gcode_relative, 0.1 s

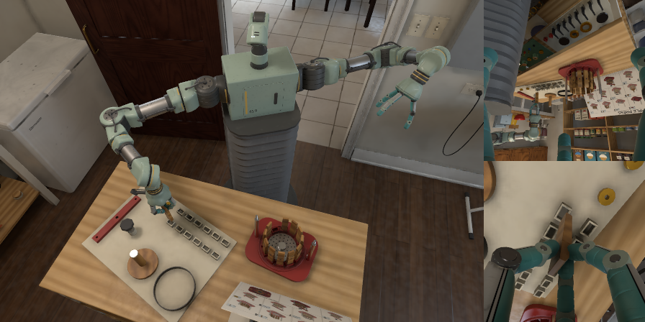R 374 -460 158, 0 0 -100, -70 71 0, 6, tips 0 -15 146, 7 6 144, -7 6 143. L 257 466 363, 22 -53 -82, 65 71 -29, 142, tips 0 82 147, 71 -41 147, -71 -41 147. Base. Camera 1009 -220 1279, -58 7 -81, 18 98 -4

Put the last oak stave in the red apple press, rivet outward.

T1 G91 G1 X-1.0 Y26.3 Z12.3 A0.0 B-0.1 C2.8 S0.5
T1 M100 (thumb) 0.0 1.9 -1.0
T1 M100 (index) -1.0 -1.3 -1.1
T1 M100 (middle) 0.9 -1.3 -1.0
